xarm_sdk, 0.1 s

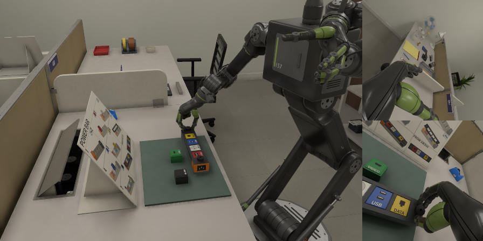R 391 -242 77, 0 0 -100, 91 -42 0, 23, tips 15 28 124, 24 66 125, 6 65 125, -10 43 56, -22 42 51. L 421 369 557, 99 -6 -14, -1 -94 34, 96, tips 15 12 123, 21 -106 124, 4 -106 125, -13 -107 122, -28 -104 102. Base. Camera 929 849 734, -37 -81 -46, -90 43 -1
right.set_servo_cartesian([391.5, -241.6, 76.6, -179.8, 0.0, 64.9])
right.set_gripper_position(200)
right.move_thumb(14.8, 27.5, 124.1)
right.move_index(24.2, 65.7, 124.8)
right.move_middle(6.1, 64.7, 124.7)
right.move_ring(-9.9, 43.5, 55.6)
right.move_little(-21.8, 42.4, 50.8)
left.set_servo_cartesian([420.9, 369.4, 557.3, 112.1, -68.8, 65.8])
left.set_gripper_position(850)
left.move_thumb(15.0, 12.0, 123.1)
left.move_index(21.1, -105.6, 124.2)
left.move_middle(4.0, -106.2, 125.3)
left.move_ring(-12.6, -106.9, 121.5)
left.move_little(-28.1, -104.4, 102.2)
base.move(0.0, 0.0, 0.0)

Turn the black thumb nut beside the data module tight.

right.set_servo_cartesian([392.0, -242.2, 78.1, -179.9, 0.1, 84.6])
right.set_gripper_position(328)
right.move_thumb(14.8, 20.0, 124.1)
right.move_index(24.1, 73.1, 124.9)
right.move_middle(6.1, 73.1, 124.7)
right.move_ring(-9.9, 41.9, 59.6)
right.move_little(-21.3, 40.9, 53.8)
left.set_servo_cartesian([420.7, 369.1, 557.4, 112.0, -68.8, 65.8])
base.move(0.0, -0.2, 0.0)
